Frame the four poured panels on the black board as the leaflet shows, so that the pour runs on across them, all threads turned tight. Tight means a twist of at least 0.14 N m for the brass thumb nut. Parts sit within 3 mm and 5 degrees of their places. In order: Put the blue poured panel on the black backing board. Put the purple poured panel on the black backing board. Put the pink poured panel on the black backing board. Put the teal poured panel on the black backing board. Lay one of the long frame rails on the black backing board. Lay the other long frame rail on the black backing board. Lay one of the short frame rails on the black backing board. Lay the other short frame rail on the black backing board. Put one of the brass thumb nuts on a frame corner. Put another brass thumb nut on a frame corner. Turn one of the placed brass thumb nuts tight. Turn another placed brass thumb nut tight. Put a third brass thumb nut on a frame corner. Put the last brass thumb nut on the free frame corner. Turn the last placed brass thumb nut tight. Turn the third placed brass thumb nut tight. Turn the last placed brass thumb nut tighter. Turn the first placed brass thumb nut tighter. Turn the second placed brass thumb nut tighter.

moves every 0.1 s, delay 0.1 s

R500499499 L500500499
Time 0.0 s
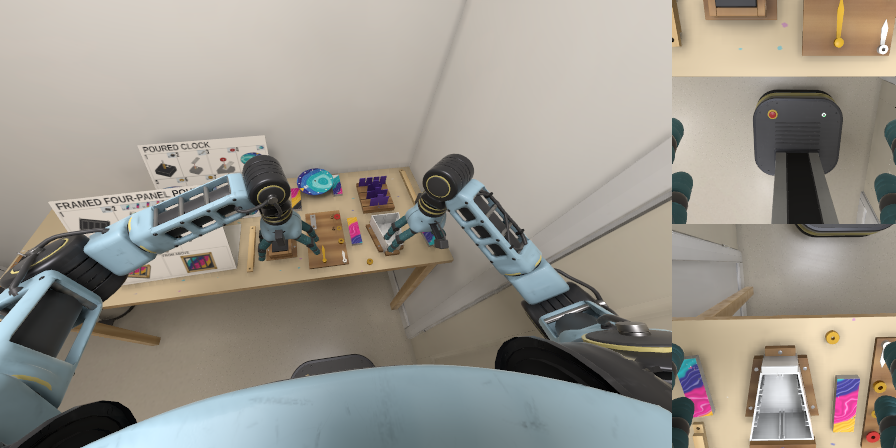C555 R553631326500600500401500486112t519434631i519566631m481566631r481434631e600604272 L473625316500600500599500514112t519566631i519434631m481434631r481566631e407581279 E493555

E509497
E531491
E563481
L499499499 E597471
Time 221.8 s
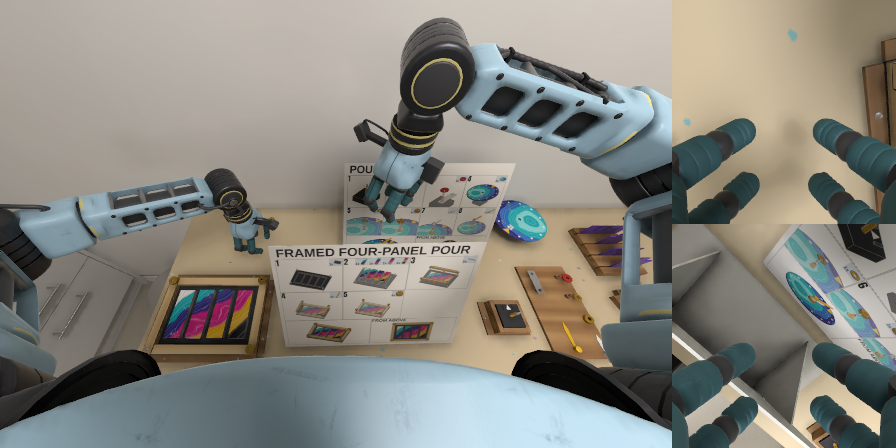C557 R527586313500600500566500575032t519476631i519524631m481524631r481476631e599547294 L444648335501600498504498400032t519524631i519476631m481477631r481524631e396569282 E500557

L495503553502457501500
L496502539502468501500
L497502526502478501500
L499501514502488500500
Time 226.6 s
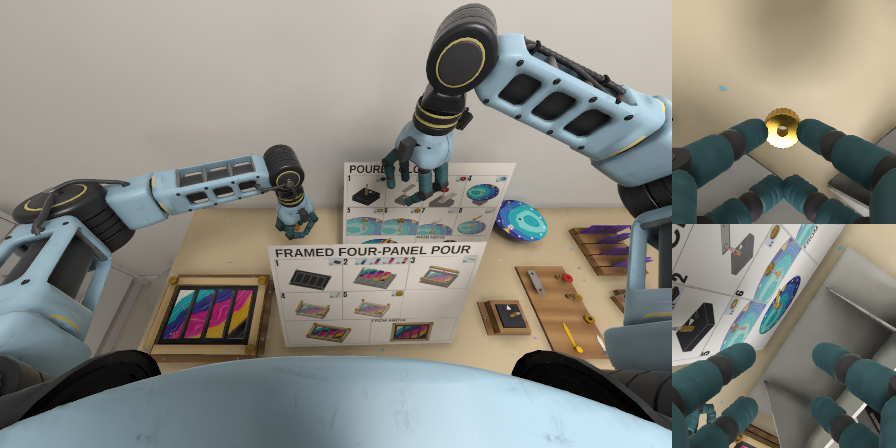C557 R537586323500600499563499422032t519476631i519524631m481524631r481476631e603551291 L477635328500600499574500568015t519515630i519483631m481494627r481506628e410572292 E500557

hold
R500500499500495500500
hold
hold
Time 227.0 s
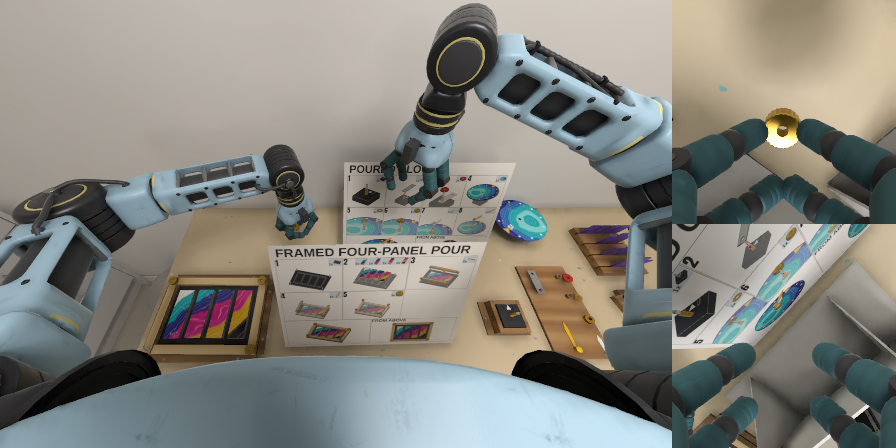C557 R537586323500600499570499429032t519476631i519524631m481524631r481476631e603551291 L477635328500600499574500568015t519515630i519483631m481494627r481506628e410572292 E500557

hold
Li500518493 B498503500
B493510500
B485521500
B478532500
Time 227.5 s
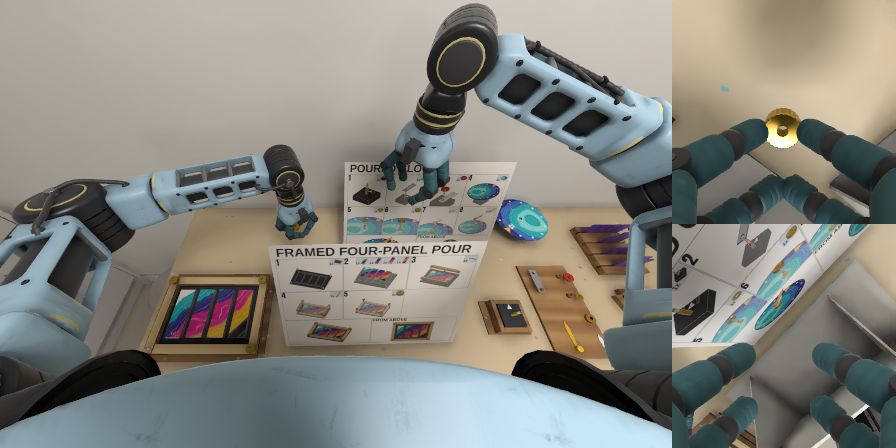C558 R537586323500600499570500429032t519476631i519524631m481524631r481476631e600551289 L477635328500600499574501568015t519515630i519483631m481494627r481506628e407572290 E500557

R494497495 B471541500
B467547501
B464550501
B464551500
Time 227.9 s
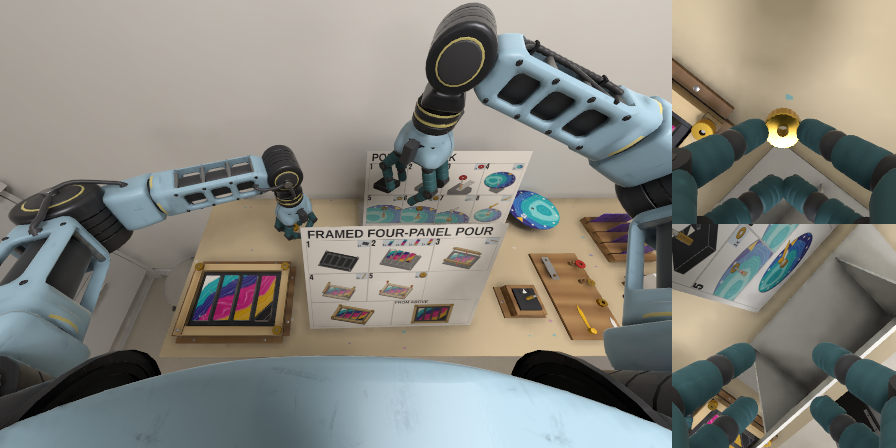C557 R537585323500600500570499429032t519476631i519524631m481524631r481476631e601551289 L477635328501600500574500568015t519515630i519483631m481494627r481506628e407572290 E500557

B465550500
B468545500
B473538501
B479530501
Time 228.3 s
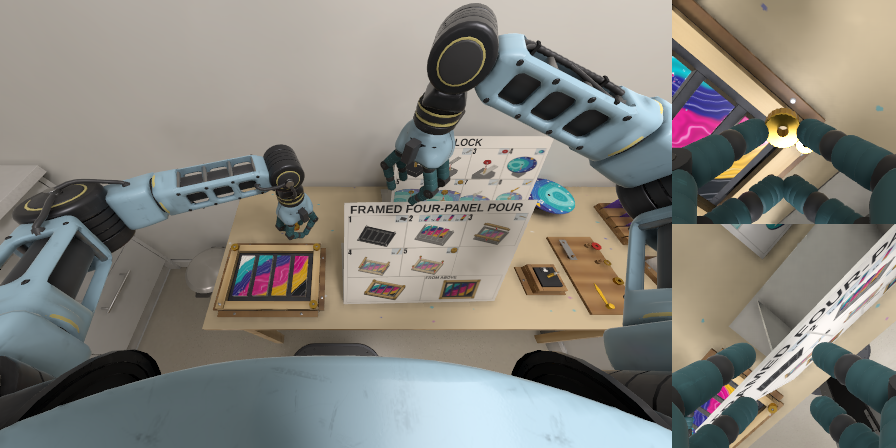C557 R538585324501600500570499428032t519476631i519524631m481524631r481476631e605551292 L478635329501600500574500568015t519515630i519483631m481494627r481506628e411572293 E500557

B487519500
B494509499
B498506498
B498513495
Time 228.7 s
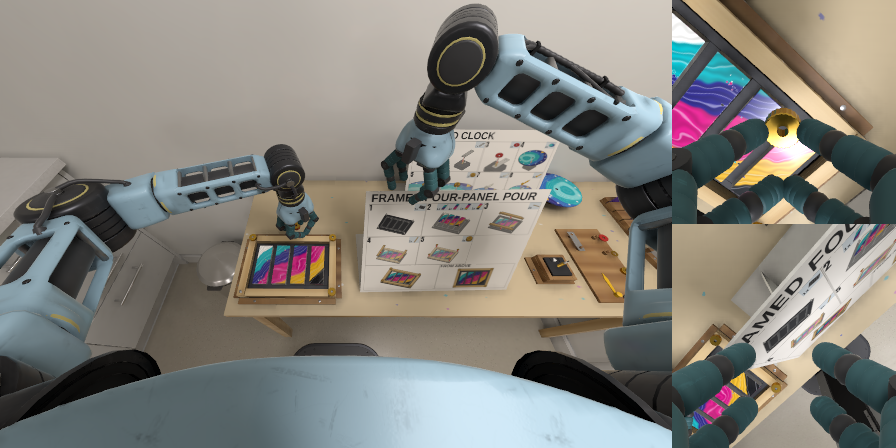C557 R538586324501600500570499428032t519476631i519524631m481524631r481476631e604551292 L478635329501600499574500568015t519515630i519483631m481494627r481506628e411572294 E500557

B497524491
B495535488
B493544485
B491551482
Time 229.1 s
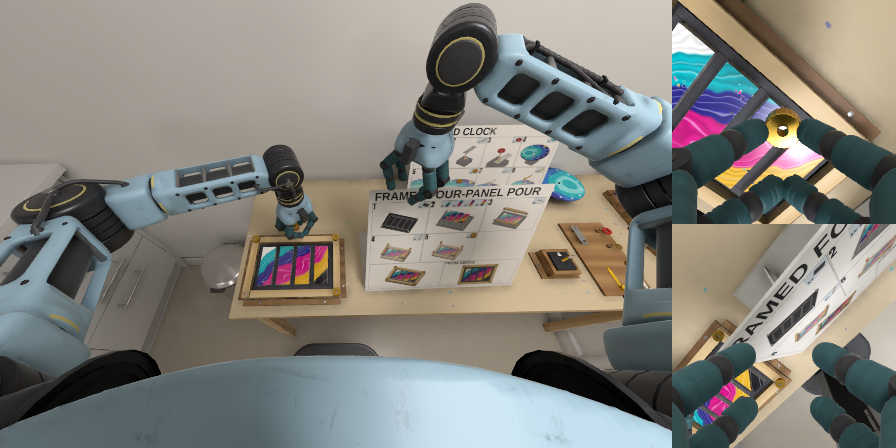C557 R536586323500600499570500429032t519476631i519524631m481524631r481476631e599551290 L476635328500600499574500568015t519515630i519483631m481494627r481506628e406572292 E500557

B491557479
B490561478
B490564477
L498500499 B490565477
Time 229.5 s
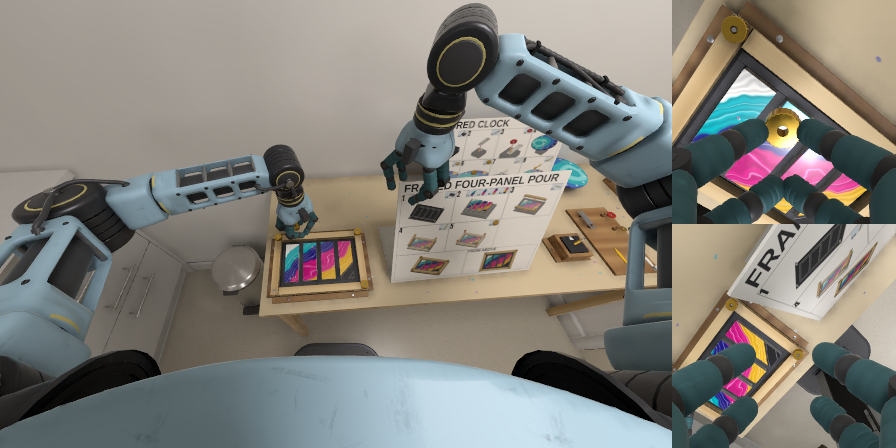C557 R537586323500600499570500428032t519476631i519524631m481524631r481476631e600551290 L477635328500600499574500568015t519515630i519483631m481494627r481506628e407572293 E500557

B490565477
B490562478
B491558479
B492553481
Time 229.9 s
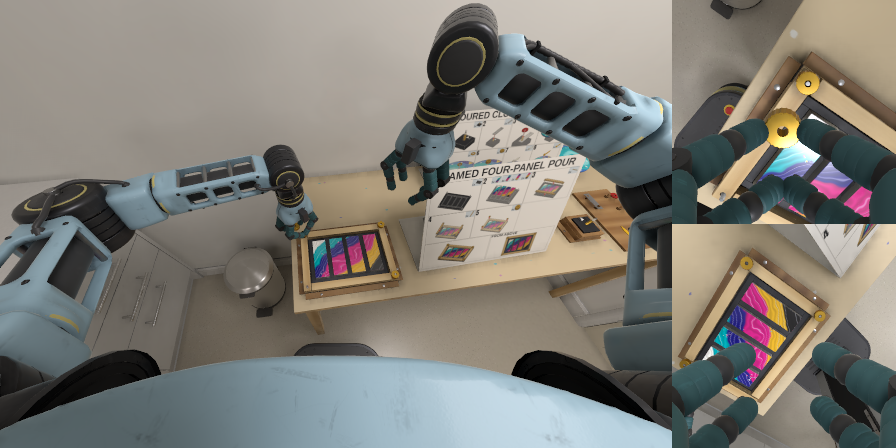C557 R537586324501600499570499428032t519476631i519524631m481524631r481476631e602551290 L478635329501600499574500568015t519515630i519483631m481494627r481506628e409572293 E500557

B493546483
B494538486
B495528490
B497518494
